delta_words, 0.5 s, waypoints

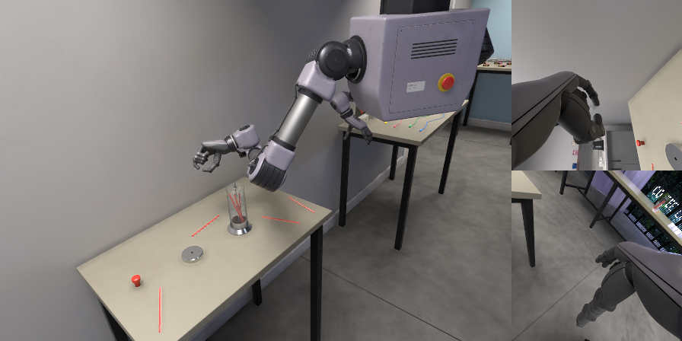R 471 629 1539, -2 100 6, 92 4 -38, 96, tips 15 -12 123, 26 105 124, 5 106 125, -16 106 122, -40 102 103. L -247 514 1062, -49 57 -66, 87 28 -41, 6, tips 15 -32 109, 22 -61 110, 5 -43 74, -11 -40 66, -27 -38 59. Base. Camera 763, -3 45 89, 100 8 0

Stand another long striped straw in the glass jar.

R right 0 L left 75 down 56 near 22 tipaway 15 cw 1 tipright 14 open 1t500500500i500500500m500500500r500500500l500500500 B500500500
